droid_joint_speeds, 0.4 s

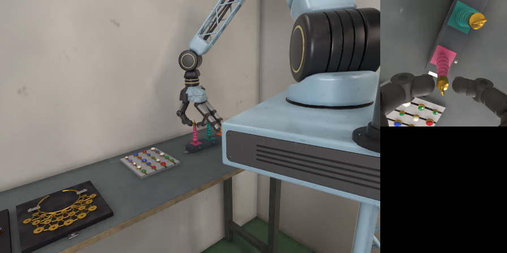R joints 57 50 44 114 -56 40 -164, 609 -229 114, 1 0 -100, -99 -12 -1, 21, tips 0 -23 158, 30 122 159, 0 21 160, -30 125 157. Torso joints 609. Base. Camera -55 582 457, 62 -72 -31, -77 -63 -7

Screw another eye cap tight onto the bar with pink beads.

[-0.02, -0.01, -0.02, 0.00, 0.02, -0.02, 0.08, 0.93, 0.000, 0.011, 0.000, 0.000, 0.000, 0.000, 0.000, -0.011, 0.000, 0.000, 0.000, 0.000, 0.000, 0.000, 0.000, 0.000]
